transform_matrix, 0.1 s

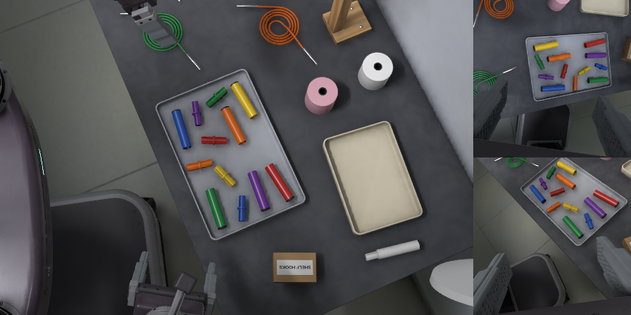R 332 -114 267, 15 67 -73, 95 -30 -8, 94. L 368 286 322, 36 -25 -90, -5 -97 25, 94. Base. Camera 413 -212 1370, 3 23 -97, 99 -15 0
right matrix: 0.269 0.952 0.145 0.332 0.685 -0.295 0.666 -0.114 0.677 -0.079 -0.732 0.267; gripper: 0.094
left matrix: 0.933 -0.048 0.356 0.368 0.045 -0.968 -0.249 0.286 0.357 0.248 -0.901 0.322; gripper: 0.094
base: 0.000 0.000 0.000

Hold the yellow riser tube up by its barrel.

right matrix: 0.269 0.952 0.145 0.332 0.685 -0.295 0.666 -0.114 0.676 -0.080 -0.732 0.267
left matrix: 0.934 -0.048 0.355 0.368 0.045 -0.967 -0.249 0.286 0.356 0.248 -0.901 0.322
